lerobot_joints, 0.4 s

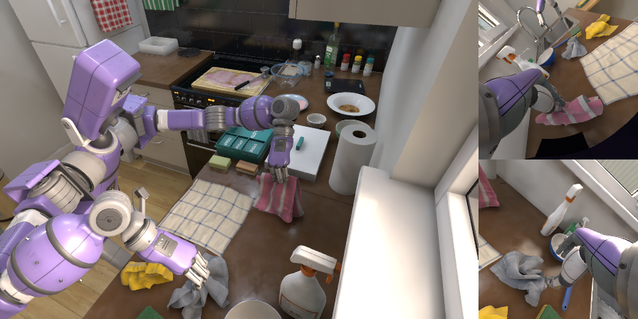R joints 141 69 -83 116 -99 85 -133, 500 -270 173, 0 0 -100, 100 0 0, 55, tips 15 12 124, 21 82 125, 4 82 125, -13 82 122. L joints 115 22 -46 51 92 -95 -62, 637 109 129, 10 -5 -99, 0 100 -5, 0, tips 11 -44 124, 22 -48 125, 1 -52 127, -12 -47 122. Torso joints 370. Base. Camera 723 -506 754, -24 71 -66, 96 29 -5
{"right_j1.pos": 141.1, "right_j2.pos": 69.5, "right_j3.pos": -83.2, "right_j4.pos": 116.4, "right_j5.pos": -99.2, "right_j6.pos": 84.6, "right_j7.pos": -132.9, "right_grip.pos": 58, "right_thumb_x.pos": 14.9, "right_thumb_y.pos": 11.7, "right_thumb_z.pos": 124.2, "right_index_x.pos": 20.5, "right_index_y.pos": 82.2, "right_index_z.pos": 125.1, "right_middle_x.pos": 3.9, "right_middle_y.pos": 81.7, "right_middle_z.pos": 124.7, "right_ring_x.pos": -12.6, "right_ring_y.pos": 82.2, "right_ring_z.pos": 121.7, "left_j1.pos": 114.9, "left_j2.pos": 21.5, "left_j3.pos": -46.3, "left_j4.pos": 51.4, "left_j5.pos": 92.0, "left_j6.pos": -95.3, "left_j7.pos": -62.0, "left_grip.pos": 0, "left_thumb_x.pos": 10.6, "left_thumb_y.pos": -43.5, "left_thumb_z.pos": 124.3, "left_index_x.pos": 21.6, "left_index_y.pos": -48.5, "left_index_z.pos": 125.1, "left_middle_x.pos": 0.8, "left_middle_y.pos": -52.4, "left_middle_z.pos": 126.6, "left_ring_x.pos": -12.5, "left_ring_y.pos": -46.6, "left_ring_z.pos": 121.5, "t1.pos": 369.7, "forward.pos": 0.0, "left.pos": 0.0, "turn_left.pos": 0.0}

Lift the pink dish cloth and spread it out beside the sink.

{"right_j1.pos": 141.1, "right_j2.pos": 69.5, "right_j3.pos": -83.2, "right_j4.pos": 116.4, "right_j5.pos": -99.2, "right_j6.pos": 84.6, "right_j7.pos": -132.9, "right_grip.pos": 57, "right_thumb_x.pos": 15.0, "right_thumb_y.pos": 10.9, "right_thumb_z.pos": 124.2, "right_index_x.pos": 20.4, "right_index_y.pos": 82.5, "right_index_z.pos": 125.1, "right_middle_x.pos": 3.9, "right_middle_y.pos": 81.5, "right_middle_z.pos": 124.6, "right_ring_x.pos": -12.5, "right_ring_y.pos": 81.7, "right_ring_z.pos": 121.6, "left_j1.pos": 117.4, "left_j2.pos": 19.4, "left_j3.pos": -46.4, "left_j4.pos": 50.6, "left_j5.pos": 91.5, "left_j6.pos": -96.2, "left_j7.pos": -59.7, "left_grip.pos": 0, "left_thumb_x.pos": 19.8, "left_thumb_y.pos": -82.6, "left_thumb_z.pos": 102.1, "left_index_x.pos": 17.9, "left_index_y.pos": -24.9, "left_index_z.pos": 112.2, "left_middle_x.pos": 5.5, "left_middle_y.pos": -37.7, "left_middle_z.pos": 118.9, "left_ring_x.pos": -12.5, "left_ring_y.pos": -47.4, "left_ring_z.pos": 121.5, "t1.pos": 369.7, "forward.pos": 0.0, "left.pos": 0.0, "turn_left.pos": 0.0}
